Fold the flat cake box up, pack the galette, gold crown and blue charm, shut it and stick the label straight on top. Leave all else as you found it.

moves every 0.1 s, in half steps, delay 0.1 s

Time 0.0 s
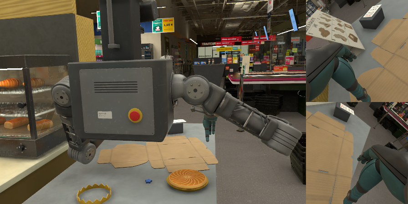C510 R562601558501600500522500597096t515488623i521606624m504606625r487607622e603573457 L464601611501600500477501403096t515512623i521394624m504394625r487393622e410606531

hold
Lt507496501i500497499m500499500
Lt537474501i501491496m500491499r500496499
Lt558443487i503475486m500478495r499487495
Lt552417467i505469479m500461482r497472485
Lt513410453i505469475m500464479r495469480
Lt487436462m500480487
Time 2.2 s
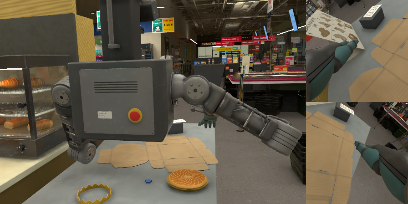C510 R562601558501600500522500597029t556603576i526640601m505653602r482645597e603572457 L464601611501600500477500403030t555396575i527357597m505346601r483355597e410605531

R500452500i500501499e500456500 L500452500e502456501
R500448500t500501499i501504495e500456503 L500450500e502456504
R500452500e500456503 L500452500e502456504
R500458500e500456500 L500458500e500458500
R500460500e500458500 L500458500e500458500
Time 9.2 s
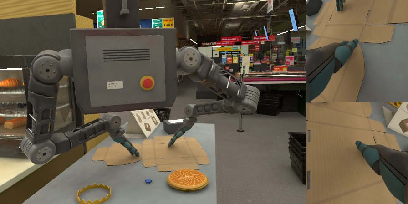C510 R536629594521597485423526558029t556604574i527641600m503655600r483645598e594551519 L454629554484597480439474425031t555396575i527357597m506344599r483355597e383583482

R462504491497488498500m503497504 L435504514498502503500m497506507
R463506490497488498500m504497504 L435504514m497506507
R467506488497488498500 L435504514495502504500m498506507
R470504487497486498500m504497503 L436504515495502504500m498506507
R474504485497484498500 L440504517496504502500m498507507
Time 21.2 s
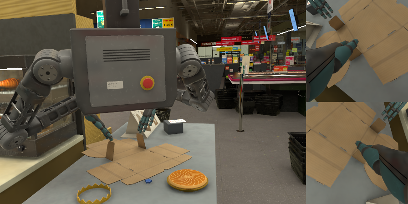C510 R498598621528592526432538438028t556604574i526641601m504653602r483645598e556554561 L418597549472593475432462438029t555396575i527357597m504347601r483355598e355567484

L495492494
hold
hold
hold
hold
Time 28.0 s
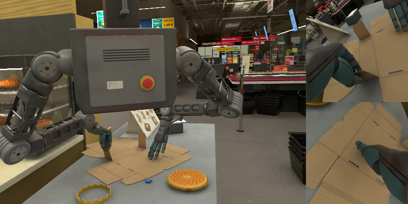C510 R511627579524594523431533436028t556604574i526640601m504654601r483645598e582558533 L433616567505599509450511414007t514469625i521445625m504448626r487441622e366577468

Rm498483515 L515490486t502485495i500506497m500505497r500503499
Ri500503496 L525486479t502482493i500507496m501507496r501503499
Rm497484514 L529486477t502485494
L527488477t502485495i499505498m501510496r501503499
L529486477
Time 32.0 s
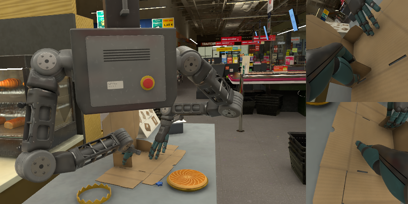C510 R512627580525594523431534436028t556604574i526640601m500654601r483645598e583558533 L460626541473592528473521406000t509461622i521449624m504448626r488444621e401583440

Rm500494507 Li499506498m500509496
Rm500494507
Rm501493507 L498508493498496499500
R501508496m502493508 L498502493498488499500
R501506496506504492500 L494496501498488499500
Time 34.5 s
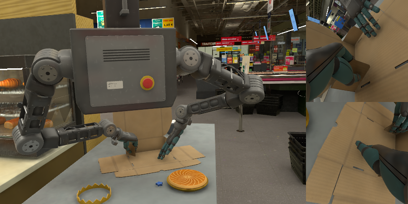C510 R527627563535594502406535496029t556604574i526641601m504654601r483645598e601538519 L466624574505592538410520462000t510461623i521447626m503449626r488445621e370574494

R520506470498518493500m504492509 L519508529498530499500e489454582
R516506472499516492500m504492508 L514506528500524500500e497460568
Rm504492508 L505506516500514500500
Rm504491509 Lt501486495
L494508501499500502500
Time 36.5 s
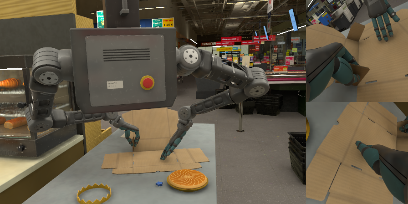C510 R529627559534594498406534507028t556604574i526641600m506653602r483645598e603532518 L467618583510599504408511462000t508461623i521450625m504447627r488442622e372562516

L498506499t502491497i500501499m501508496r500503499
L497504500t500498499i500501500m500502499r500501500
Rm501491509 Lt500502500i500498500m500498500r500498500
Lt500504500i500496500m500496500r500496500
L497502500t501507500i500491500m500491499r500493500
L497500500t505515501i500485500m500486499r500488499
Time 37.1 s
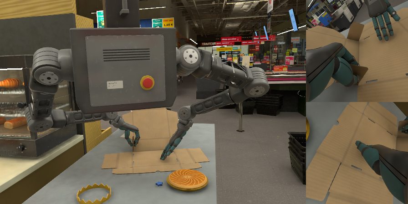C510 R529627559534594498406534507028t556604574i526641600m505653602r483645598e603532518 L467618584510599504408510462005t508465623i521446625m504443627r487438622e372562516

R506496495 L497488500t505510502m500489499r500494499
R508460496 L497456500t505505501m500494499
R507426498498500493500m501493507 L499424502m500499499r500502500
R503406502m499503497 L500408507t502498500
R502416501m498508493 L498420506m500501500
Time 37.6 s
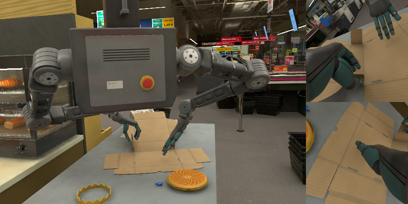C510 R530616558537593498407537506024t556604574i526641600m506645611r483645598e605524522 L466607584510599504408511462026t514474624i521434625m504432625r487432621e370559517

R500454497m498508492 L499454502
R498486499 Lt501500500
hold
Rm500499500
Rm500499500
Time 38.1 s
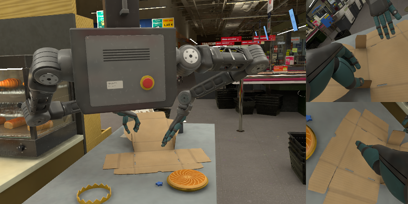C510 R530607558537593497407537506026t556604574i526641600m504650607r483645598e605509527 L466599584510599504408510462025t515473624i521434625m504433625r487433621e368556519

Rm500504495
Le506514492
Le520536480
Le533552469
Rm500499500 Le539554467
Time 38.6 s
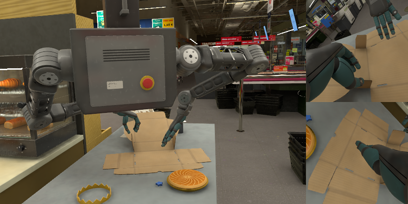C510 R530607558537593497408538506027t556604574i526641600m504651606r483645598e605509527 L466599584510599504408511462025t515473624i521434625m504433625r487433621e372562515

Le545550466
Rm500503496 L498502499e549548467
Le554546468
Le543534475
hold
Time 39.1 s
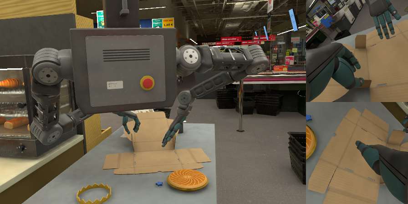C510 R530607558537593497408538506026t556604574i526641600m504650607r483645598e605509527 L466599584510599504408511462025t515473624i521433625m504433625r487433621e384574507

hold
hold
hold
hold
Lt506498501i500494501m500499501
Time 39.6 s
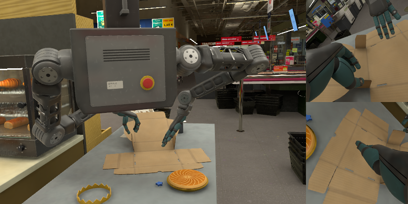C510 R530607558537593497408538506026t556604574i526641600m504650607r483645598e605509527 L466599584510599504408511462025t515473624i521433625m504433625r487433621e385574507

Lt531483496i502474500m500485503r500493502
Lt548464483i504447490m500459503r499477503
Lt545448467i505439479m500430488r497448494
Lt518442456i504452476m500431475r496436480
Lt496455464i502473481
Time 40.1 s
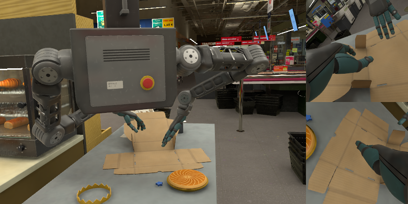C510 R530607558537593497408538506026t556604574i526641600m504650607r483645598e605509527 L466599584510599504408511462041t568433604i525376613m504379625r485397622e385574507

Lt488473478i501489490m501481484
Li500495494m501493493r499490491
Lt495496498i500499499r499493493
Lt496498500i500497496 B495503500
Lt497500501 B484509500
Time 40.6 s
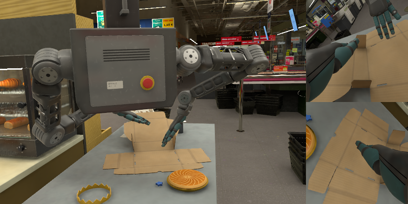C510 R530607558537593497408538506026t556604574i526641600m504650607r483645598e605509526 L466599584510599504408511462029t557397574i526359600m505346602r482356599e384574506

Lt498499500i500500499r500499499 B470516500
Li500501500 B460520500
Li500501500 B459521500
Li501496495 B467518500
Lt501500500 B480511500
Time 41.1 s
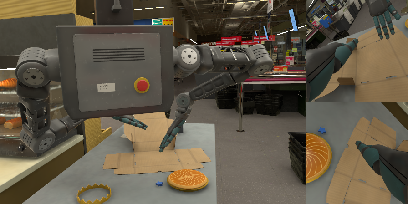C510 R526608538537593497408538506027t556604574i526641600m504650606r483645598e601509510 L462599565510599504408511462027t555396574i526362604m505346602r482355598e381574490

L500498507500500500500 B494503496
B501499483
Lt497499500 B502499466
Lt496499500 B501500450
Lt497499500i500497496 B500500439
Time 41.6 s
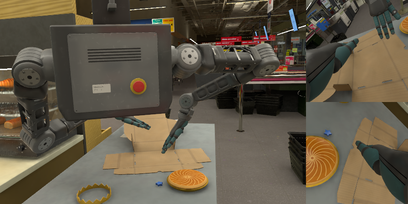C510 R532607530537593494408537514027t556604574i526641600m504650606r483645598e604509493 L470599562510599503405510471028t554396574i527360601m505346602r482355598e383574492

Lt501500500 B500500433
B500500434
B500500440
Lt501501500 B500500451
B499500466
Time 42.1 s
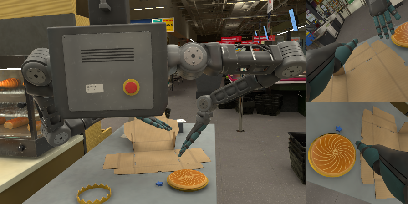C510 R547607514535593486413537533027t556604574i526641600m504650606r483645598e609509466 L493599559510599501401510491028t555396574i526360601m505346602r482355598e392574507

B499500484
hold
hold
Lt499499500
L501500498
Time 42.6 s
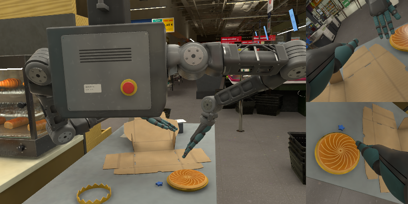C510 R550607511534593485415538537027t556604574i526641600m504650606r483645598e610509456 L498599557511599501401511495029t556397574i526360601m505346602r482355598e395574512

hold
hold
Lt501500500
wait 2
R518502519500492497500 L460506483498500509500t497499500
R540506537499482494500 L419512468498498519500
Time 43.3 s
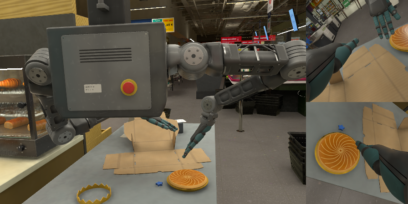C510 R550607511535593485415538536027t556604574i526641600m504650606r483645598e610509456 L497599557510599500401510495029t557396574i526360601m505346602r482355598e395574511

R544508545499478494500 L400516460498498523500
R545508543499478494500 L403514460498498523500t501501500
R548506546499478494500 L405514460499500522500t502501500
R548506546500478493500 L404516461498500523500
R547508545500480493500 L404516461496498522500
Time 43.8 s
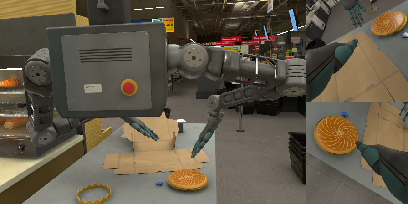C510 R564609524542590493411543517027t556604574i526641600m504650606r483645598e608525454 L468604546488599500401488494028t556396574i526360601m505346602r482355598e374572504

R548508543500480493500 L404516461496498522500
R547506545499478494500 L405516460498500523500
R547506545499478494500 L404516461498500523500
R547508545500480493500 L404516461498498523500
R545512541500480493500 L404516461498498523500
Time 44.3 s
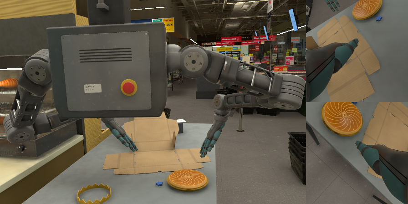C510 R576611535547588500412547501027t556604574i526641600m504650606r483645598e605534457 L444607536470595498405470493028t556396574i526359601m505346602r482355598e359567498

R530526530499484494500 L404516461498498523500
R514538518501492496500 L406518462497498520500
R501540508500496497500 L416528465498500519500
R499536502 L436540472498500516500
R499526502 L469548485
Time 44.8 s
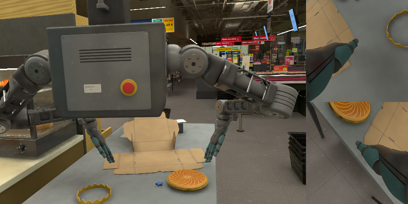C510 R582620541550587504414550492027t556604574i526641600m504650606r483645598e601544462 L418614526451587496413451493028t556396574i526359601m505346602r482355598e341554487

R498520499 L496550495499500504500
R498516499 L506542499
R498516499m500504495 L507530500500500500500
L502516501i500501500
Rm499503495 Li500497496m499500499
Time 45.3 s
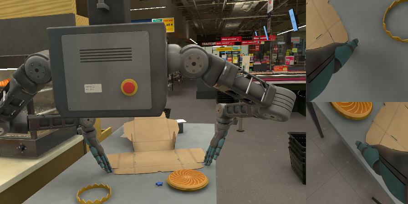C510 R581623541548587504413548492027t556604574i526641600m506651606r483645598e600545462 L418623526451587496413451493028t556396574i526360601m506347603r482355598e343556486

Rm498504494 Lm497500499
R496510495m498504494 Lm497499499
R495508496m498504493 L500506497m497499499
R489504502m497504493 L508500496
R483498510m497504492 L517496498m497499499
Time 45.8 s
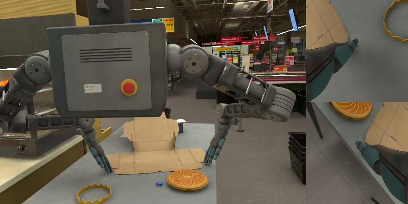C510 R581623541548588504413548492027t556604574i526641600m506651605r483645598e600546462 L419623526452588496412452493028t556396574i526359601m504348603r482355598e343556486

R478498509m497504492 L523496499i500501500m498499499
R480500503m498500497 L523498502i501497496
R487500500m499502495 L519500502
Lm499496496
Rm498506492 Lm499495495
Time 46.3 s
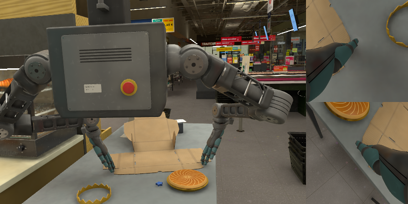C510 R578622543550587504414550492026t556604574i526641600m504649603r483645598e598548464 L423622526451587496413451493025t556396574i527359601m504353608r482355598e346560487

R497502498m498506494 Li500501500m499494494
R497504498500500503500m498508492 L501506498499500502500i500497496m499493493
R503512500499500514500 L497516498500500490500i500497496m499492492
R508522499498502526500m498507493 L491526496502500477500m499491491
R508524499496502532500m499506495 L488528496501500471500m499490489
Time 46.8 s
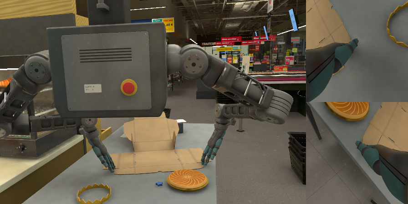C510 R579625543541591504409542492027t556604574i526641600m504650602r483645598e598548463 L422624526460592497409460492025t556396574i526360601m504353609r482355598e342556484

R506518499498500533500m499507494 L492522497503500470500m500489487
R503506502498500533500m500507494 L498510499503500470500m501490487
R497496500497500530500m500506494 L506498499503500472500m501489487e480472480
R488480499 L512478504m501490486
R482468497500500503500m500507492 L516466502m500492488
